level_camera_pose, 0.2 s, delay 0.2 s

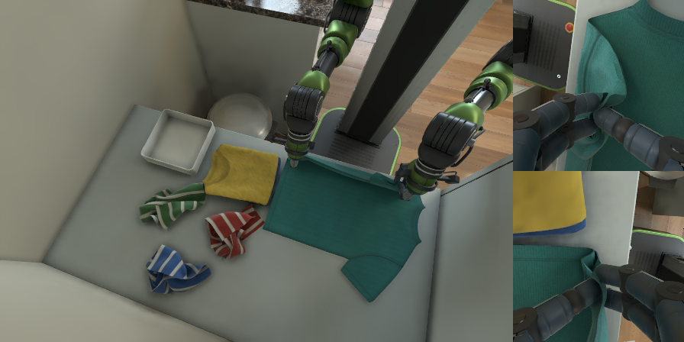R 83 780 368, 3 98 19, 17 -19 97, 0, tips 0 -5 141, 12 6 144, -12 7 143. L 375 747 252, 7 98 17, -23 18 -96, 0, tips 0 5 141, 12 -8 144, -12 -7 144. Base. Camera 831, -5 93 37, 100 5 0
R521695342503598519517481597000t500500500i500500500m500500500 L594687313507598517477518404000t500500500i500500500m500500500 B500500500

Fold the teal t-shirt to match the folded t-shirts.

R519697338505596526517473595001t500518490i500484492m500485493 L590692303511596526470528409000t500481489i500517491m500516492
